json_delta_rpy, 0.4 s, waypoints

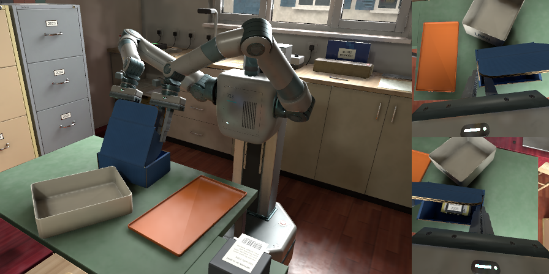R 541 -355 901, 51 5 -86, 8 -100 -1, 2. L 521 -145 902, 42 4 -91, 11 -99 1, 18. Base. Camera 1377 597 1401, -78 -49 -40, -54 84 3

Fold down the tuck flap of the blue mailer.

{"right": {"position": {"x": -0.6, "y": -0.9, "z": -0.9}, "rotation": {"roll": 0.2, "pitch": 0.6, "yaw": 0.1}, "grip": 0.00}, "left": {"position": {"x": -14.4, "y": 9.6, "z": 32.4}, "rotation": {"roll": 0.1, "pitch": 0.3, "yaw": 0.1}, "grip": 0.16}, "base": {"forward": -0.5, "left": -0.2, "turn_left": 0.0}}
